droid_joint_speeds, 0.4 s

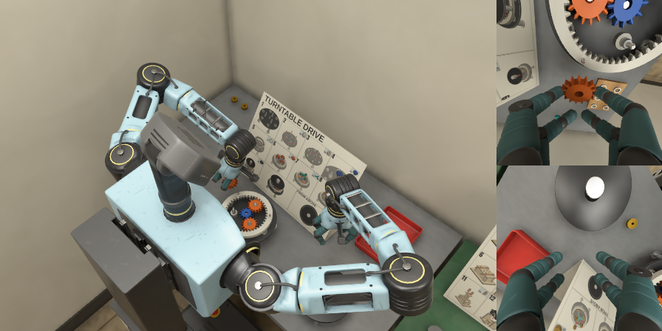R joints 113 53 -121 123 -85 73 110, 393 -189 150, 0 0 -100, -71 70 0, 46, tips 19 -31 131, 19 31 131, -19 31 131, -19 -31 131. L joints 98 44 -111 129 86 -93 95, 335 187 129, -4 32 -95, -98 -18 -2, 40, tips 19 28 131, 19 -29 131, -19 -11 127, -19 11 127. Torso joints 671. Base. Camera -205 -506 1310, 42 45 -79, 70 -71 -4

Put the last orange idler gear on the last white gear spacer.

[0.00, 0.00, 0.00, 0.00, 0.00, 0.00, 0.00, 0.59, 0.000, 0.000, 0.000, 0.000, 0.000, 0.000, 0.000, 0.000, 0.000, 0.000, 0.000, 0.000, -0.14, -0.49, 0.16, -0.14, 0.37, -0.06, 0.95, 0.77, 0.000, 0.000, 0.000, 0.000, 0.000, 0.000, 0.000, 0.000, 0.000, 0.000, 0.000, 0.000, 0.000, 0.000, 0.000, 0.000]
